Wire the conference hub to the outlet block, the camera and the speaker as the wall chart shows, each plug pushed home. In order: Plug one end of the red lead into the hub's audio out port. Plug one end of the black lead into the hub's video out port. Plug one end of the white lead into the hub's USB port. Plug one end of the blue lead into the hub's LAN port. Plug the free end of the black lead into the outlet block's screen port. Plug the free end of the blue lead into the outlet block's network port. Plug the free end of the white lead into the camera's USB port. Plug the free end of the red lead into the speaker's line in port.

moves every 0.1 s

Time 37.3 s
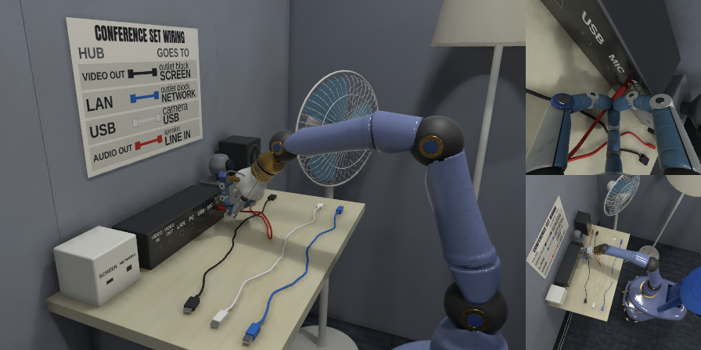C517 R478601493443576532511469594007t500488632i509505631m490506632e582541430

Rt500494500i507504502m494502500
Rt500498500m497501500
hold
hold
R502499500
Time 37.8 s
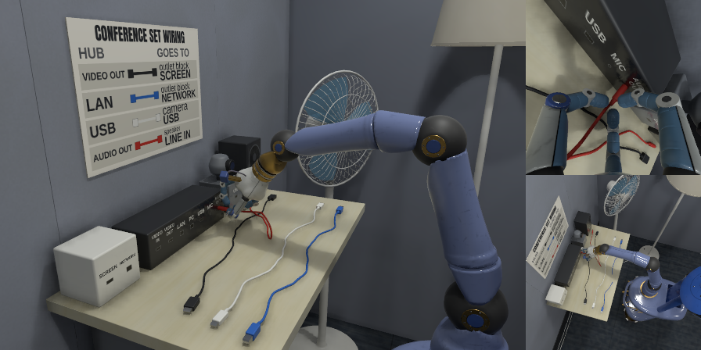C517 R479601493443576532511469594016t500484632i514508633m486508632e583541430

R503497499501500501500
R506494497501500502500
R509491495502499503500t500497500i502502500m498502500
R513486495503499504500i503502500m497502500
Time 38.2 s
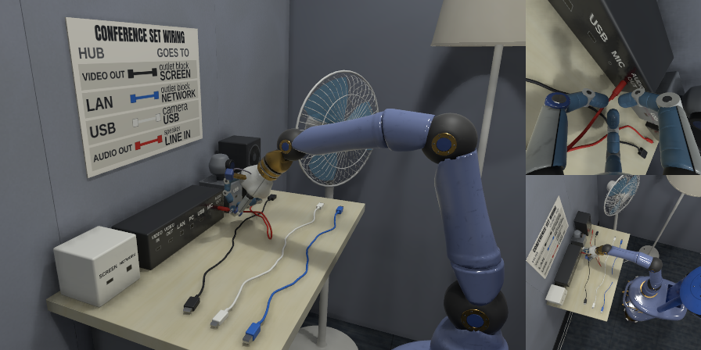C517 R482598491440573533511467594018t500483632i514509633m485508632e586540428

R515483494503500505500
R516480497504501505500
R517480501504503505500t500498500i502501500m498501500
R517481508504506504500t500492500i507504500m493504500
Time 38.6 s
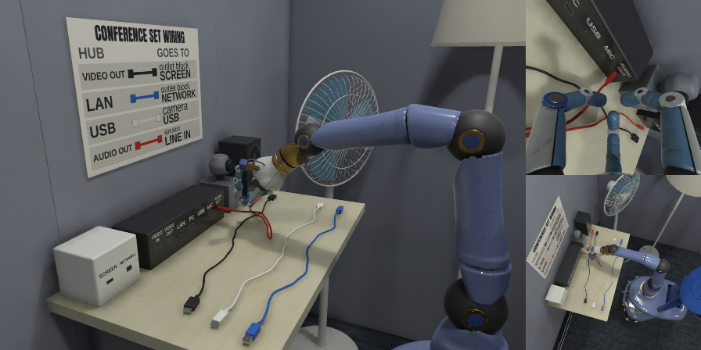C517 R489589491436566539517462591024t500480632i517510633m483510632e596538423

R518483515504509503500t500487501i511506500m489506500
R518487523504512502500t500486505i515508507m486508507
R519491527504514502500t500484512i514508512m486508512
R520494529505515502500t500484512i512507511m488507511
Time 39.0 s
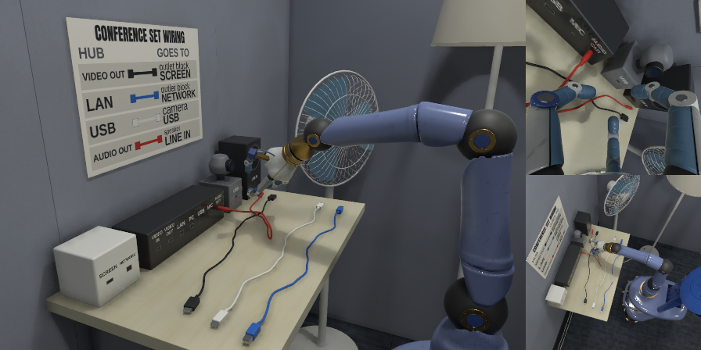C517 R497584501442561554534458584062t500461641i534519642m466519641e600537422

R520496530505516501500t500483508i516509508m484509508
R520498531505516501500t500481503i517510503m483510503
R520499531505516500500t500481501i518510501m482510501
R520500530505516500500t500481500i516510500m483510500
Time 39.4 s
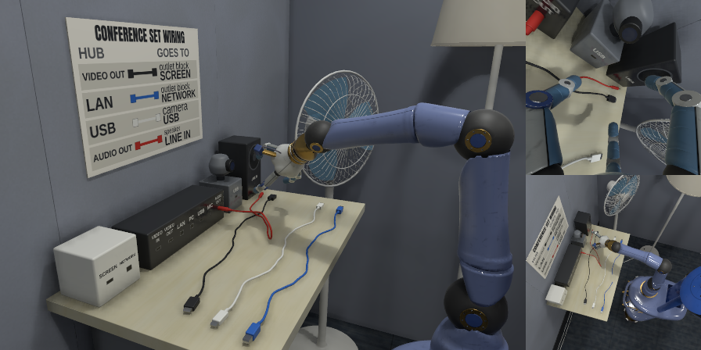C517 R506583514455557569552453572108t500438647i553531647m447530647e599537423

R520500530505516500500t500486500i516509500m484510500
R520501530505516500500t500482499i515509500m485509500
R519502531505516499500t500488500
R519503531505516499500
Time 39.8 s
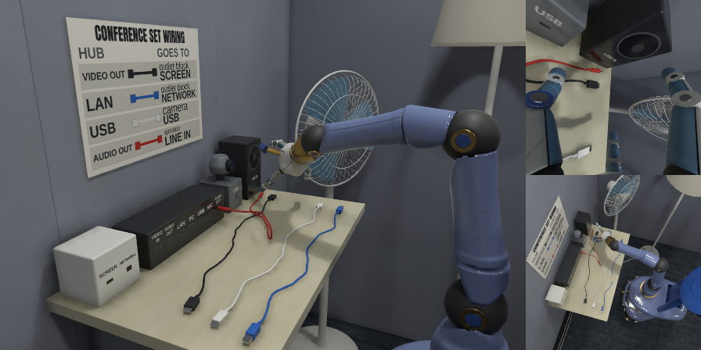C517 R515584528473552581566449555142t500418647i571541647m429541647e595538426

R519505529505516499500t500499500
R517506526504514499500
R513506521504512498500
R509504515503508499500
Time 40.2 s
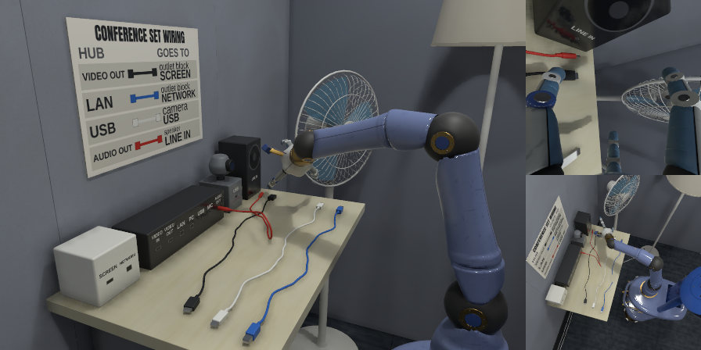C517 R522586538490548587574445539142t500418647i571541647m429541647e588540430

R506503509502505499500
hold
R500500501500501500500
hold
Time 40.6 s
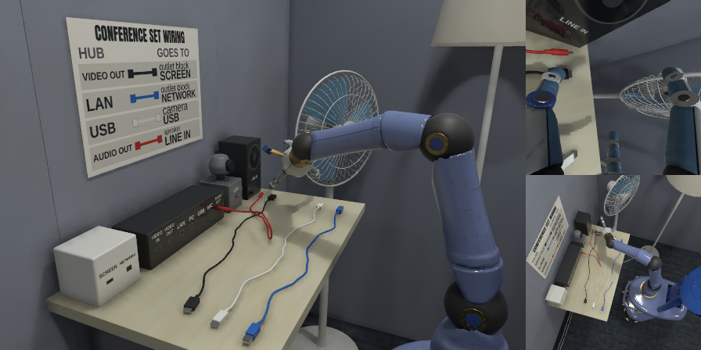C517 R523587540493547588575445536142t500418647i571541647m429541647e586540431

hold
R498503501
R495506502
R490511503
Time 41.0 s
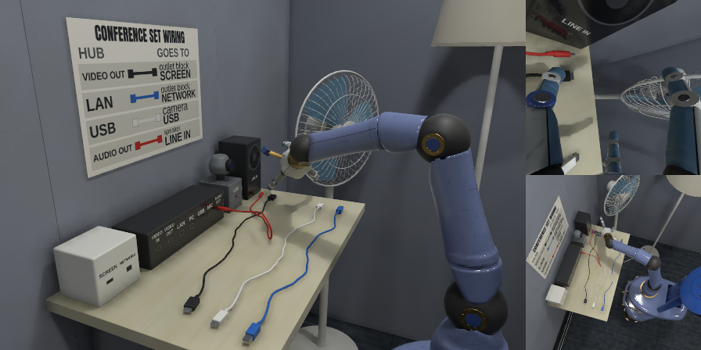C517 R522588540493547588575445536142t500418647i571541647m429541647e585541432

R487515503
R488517503
R492515502
R496513501
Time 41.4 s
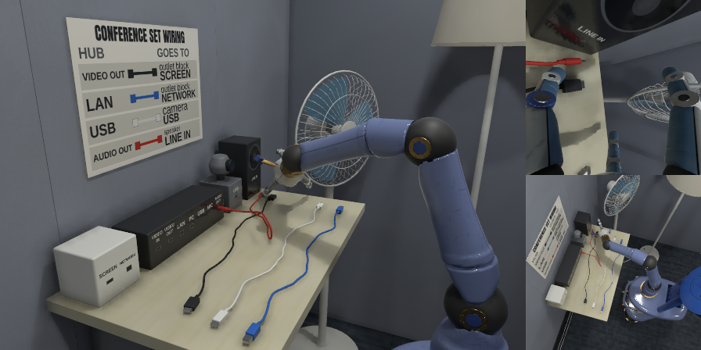C517 R517595541493547588575445536142t500418647i571541647m429541647e580543434

R499511500
R503507498
R508503497
R514502495500500499500
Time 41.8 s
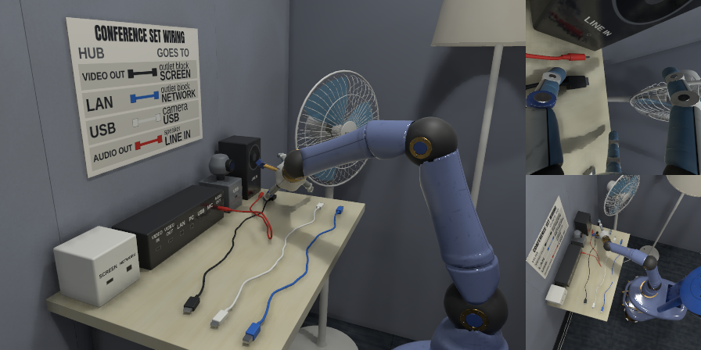C517 R519598541492547588576445536142t500419647i571541647m429541647e580542434

R520502492
R523502491t500498499
R525501491
R525501491t500497499
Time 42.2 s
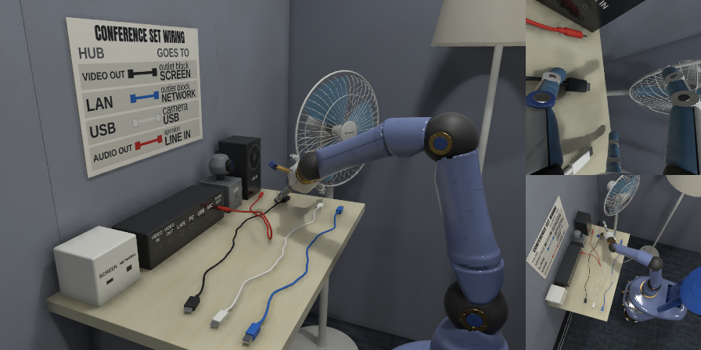C517 R529598537492547588576445536142t500419647i571541647m429541647e588540430

R525501491t500497499
R525502491
R525501491
R523500491
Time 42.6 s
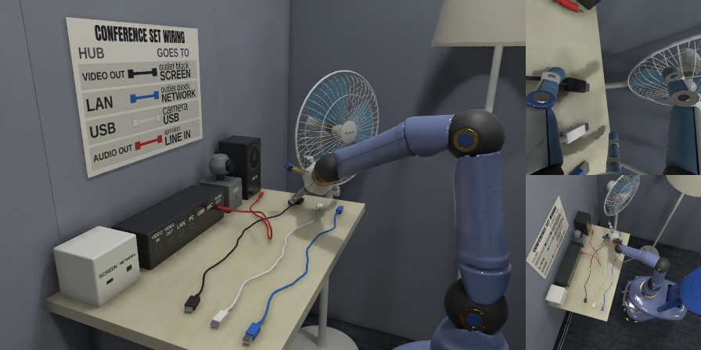C517 R539597532492547588576445536142t500418647i571541647m429541647e596538425

R518497493t500498499
R509490497
R499485501
R484487507t500501501
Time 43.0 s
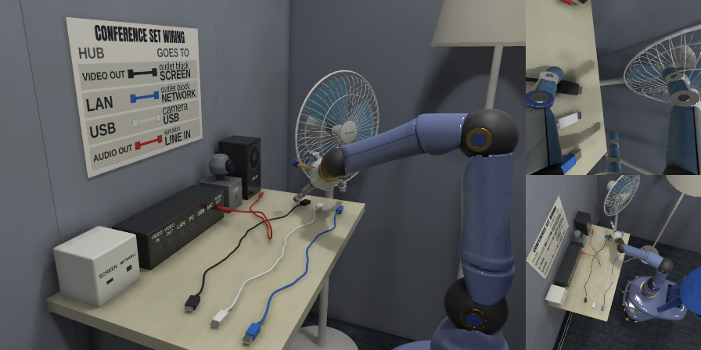C517 R541593532493547588575444536142t500416646i571541647m429541647e601537423

R472491512
R463496516
R459499518t500501500
R457501519
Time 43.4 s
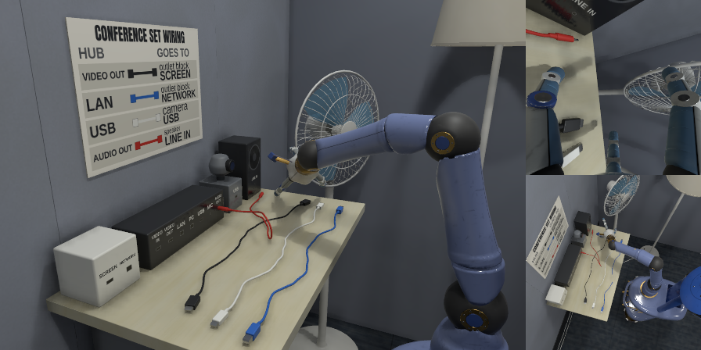C517 R525592539494548588575444536142t500418647i571541647m429541647e588540429

R459501518
R464503515
R471506512
R482509508
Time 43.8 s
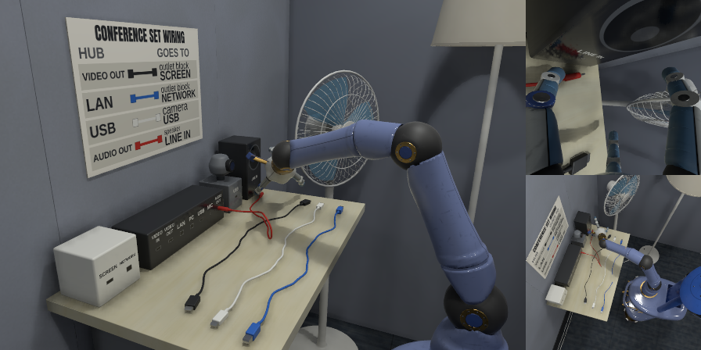C517 R511594545494548588575444536142t500418646i571541647m429541647e575545437

R492511504
R498509501
R502507500
R508504499
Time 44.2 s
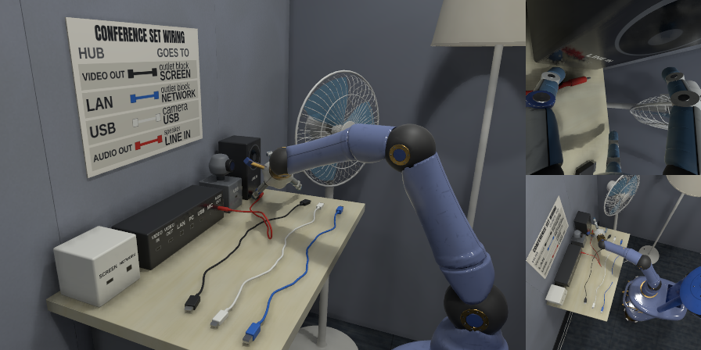C517 R510597545493547588575444536142t500419647i571541647m429541647e572546438

R515502497
R521502496
R525502495
R526501494
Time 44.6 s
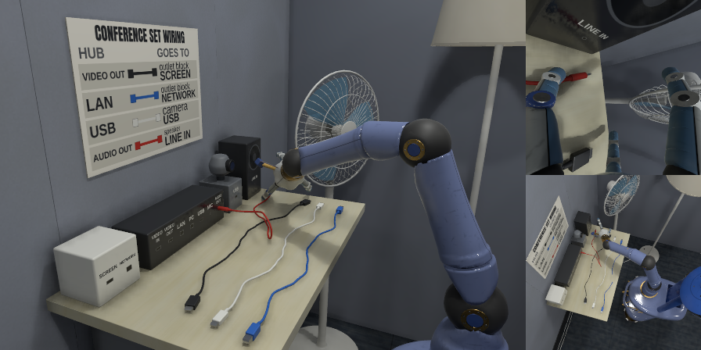C517 R519598543492547588576445536142t500419647i571541647m429541647e578543435

R526501494t500498500
R525500495
R522498496
R515492497
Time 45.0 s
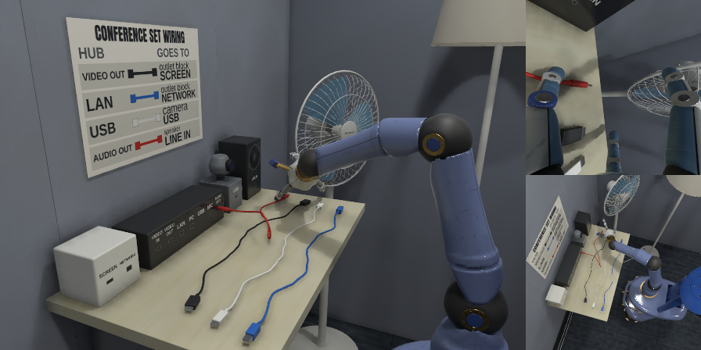C517 R528597541493547588575445536142t500417647i571541647m429541647e586540431

R508486497499502499500t500503500i498498500m502499500
R502485495497505500500t500509500i493496500m507496500
R499488493495507501500t500512500i490494500m510494500
R498495490492510502500t500510500i491495500m509494500
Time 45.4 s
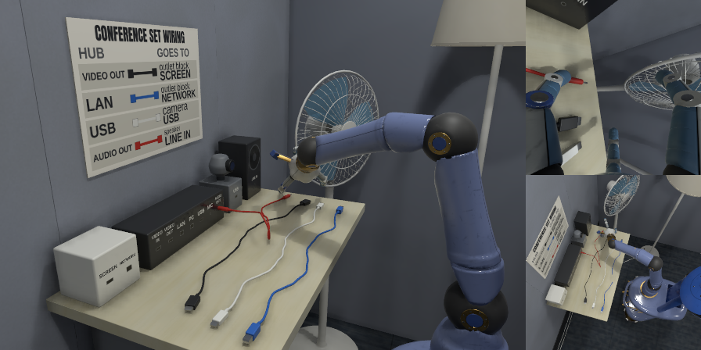C517 R529591539499551586578447533128t500428647i562536647m438536647e588540430

R498501489491512503500t500508499i491495499m509495499
R497506488491513503500t500506500i491495500m509495500
R497507488491513503500t500505500i491495500m510495500
R497508487491513503500t500506500i490494500m510494500
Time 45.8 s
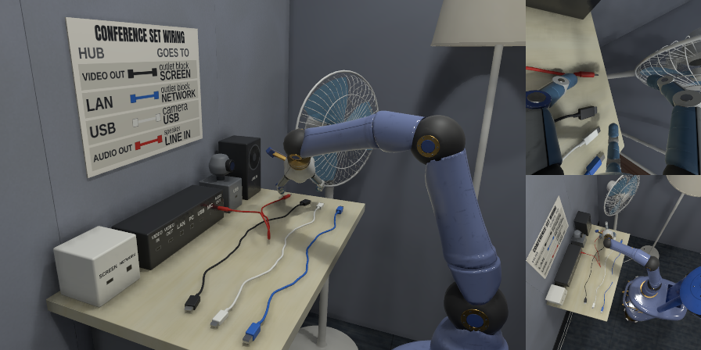C517 R529594533511563577586455524106t500436647i552530647m449530647e583541432

R497508487491513504500t500507500i491494500m510494500
R497507488491514504500t500508500i490494500m510494500
R497507488491514504500t500508500i490494498m510494498
R497508488491513505500t500508500i490494495m510494494
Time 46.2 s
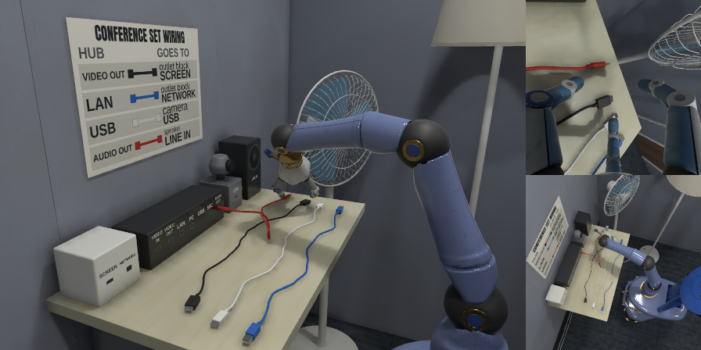C517 R528598527521573565592463512081t500445647i539522646m461522646e577544434

R498508488491513505500t500509500i489494490m510494490
R498507489492513505500t500509500i489494488m511494488
R498507490493512505500t500511495i490495491m510494492
R500505492495510504500t500511490i491495495m509495495
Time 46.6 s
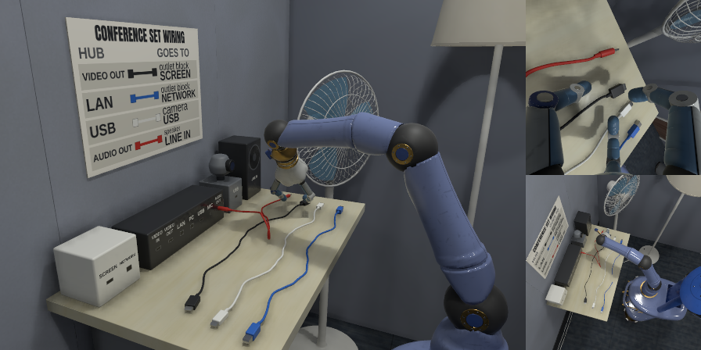C517 R527601522526581552596471498052t500458644i526515634m474515634e573546437

R500503495496506502500t500512487i492495498m508495498
R500501498498503501500t500512490i495497499m505497499
Rt500509495i495497500m504498500
Rt500507498i496498500m504498500
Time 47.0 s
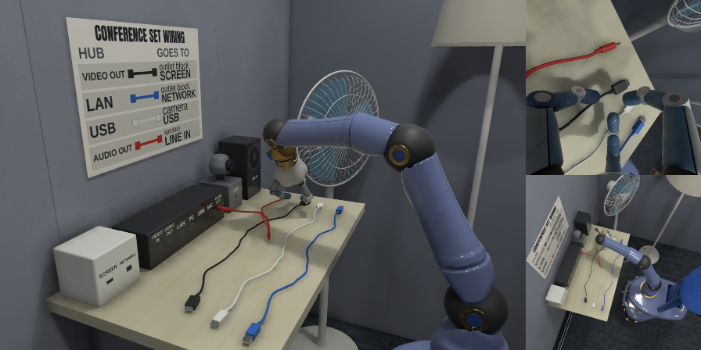C517 R527602521527583549596472495032t500472633i519511633m481511632e572547438

Rt500505500
Rt500505500m502499500
Rt500506500
R501502502t500502499i498499499m501499499
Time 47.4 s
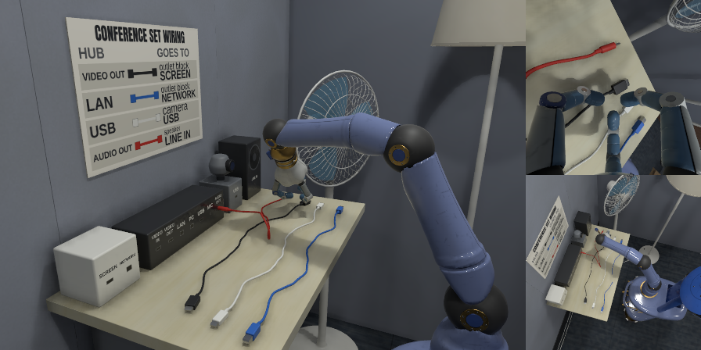C517 R527602521527583549596472495024t500479632i517510632m483510632e572547438

R503506506500499500500t500503499i495497498m505497498
R505510510500498500500t500499500i500499500m501500500
R506513512500497500500t500502500i498499499m502499499
R505514510t500501501i502502501m498501501
